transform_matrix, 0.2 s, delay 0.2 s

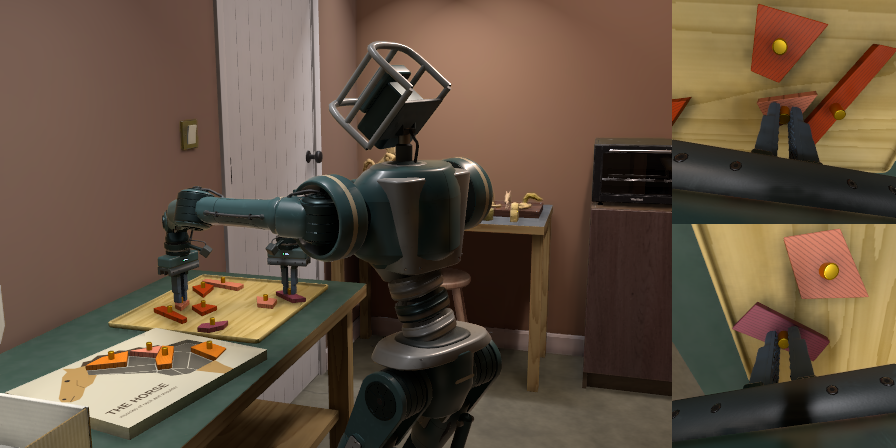R 466 -5 35, 0 1 -100, 84 55 0, 12. L 606 257 40, 1 0 -100, -30 95 0, 11. Base. Camera -1110 1218 616, 73 -65 -20, -67 -75 -2
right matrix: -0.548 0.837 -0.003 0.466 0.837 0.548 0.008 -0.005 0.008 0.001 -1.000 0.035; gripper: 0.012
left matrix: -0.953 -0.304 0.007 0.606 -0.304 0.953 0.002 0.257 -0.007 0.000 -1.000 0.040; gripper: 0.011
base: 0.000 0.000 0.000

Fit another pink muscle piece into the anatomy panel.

right matrix: -0.607 0.794 0.000 0.458 0.794 0.607 0.004 -0.018 0.003 0.003 -1.000 0.075; gripper: 0.000
left matrix: -0.869 -0.494 -0.003 0.556 -0.494 0.869 0.004 0.230 0.001 0.005 -1.000 0.085; gripper: 0.000
